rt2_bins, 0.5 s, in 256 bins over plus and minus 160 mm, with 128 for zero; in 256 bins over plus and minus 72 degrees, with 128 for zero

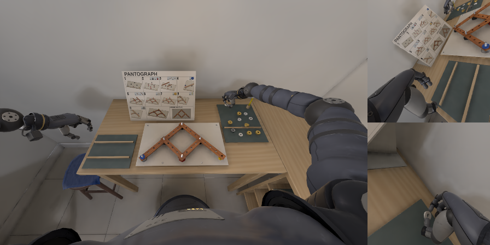R 674 -388 49, 0 -1 -100, 97 25 0, 9, tips 18 29 107, 18 62 108, 6 44 64, -10 41 57, -21 41 52. L 502 412 151, 0 0 -100, -74 68 0, 41, tips 15 -19 124, 24 -75 125, 6 -75 125, -10 -40 65, -21 -39 59. Base. Head -9 53. Camera 124 -11 640, 60 -9 -80, -15 -99 0

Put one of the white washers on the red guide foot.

0 77 185 162 128 128 128 255 127 129 128 128 129 128 128 128 129 129 128 129 128 128 129 128 128 128 128 128 128 145 128 128 128 128 128 128 128 128 128 128 128 128 128 128 128 128 128 128 128 128
